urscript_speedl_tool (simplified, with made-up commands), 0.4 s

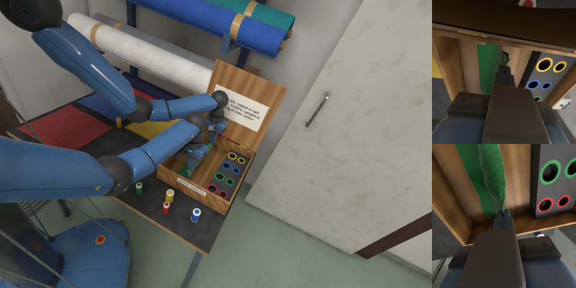R 50 658 559, 9 99 -4, 90 -10 -42, 2. L 134 659 739, 9 99 -5, 90 -10 -43, 2. Base. Camera 753, 15 67 73, 97 -22 0

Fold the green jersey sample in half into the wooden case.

right: speedl(in_tool([0.000, 0.050, 0.051, 0.08, 0.00, 0.00]), a=5)
right: rq_move(255)
left: speedl(in_tool([-0.001, 0.050, 0.050, 0.08, 0.00, 0.00]), a=5)
left: rq_move(255)
set_base([0.000, 0.000, 0.000])
